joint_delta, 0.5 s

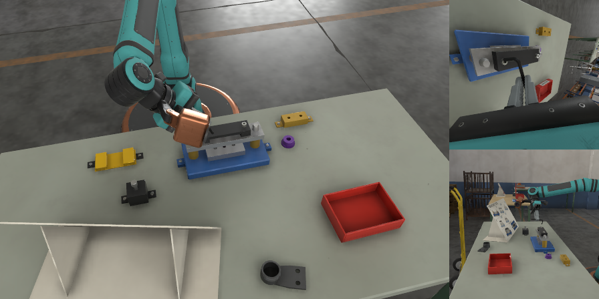R joints 21 3 99 41 92 -30, 658 -76 178, 7 68 -73, -11 73 67, 5. Base. Camera 1306 -265 810, -63 23 -74, 37 93 -3

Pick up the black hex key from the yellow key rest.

R540527527646531566495 B500500500
